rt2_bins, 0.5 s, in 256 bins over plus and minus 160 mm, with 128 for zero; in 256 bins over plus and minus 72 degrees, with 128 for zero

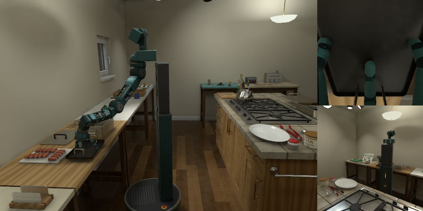R 488 333 35, 0 0 -100, -76 65 0, 103, tips 0 -88 152, 74 43 152, 5 -3 141. Base. Camera 114 1749 685, -11 -96 -24, -99 12 -3

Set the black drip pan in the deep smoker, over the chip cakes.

0 127 128 128 128 128 128 38 128 109 116 140 135 121 128 128 128 128 128 128
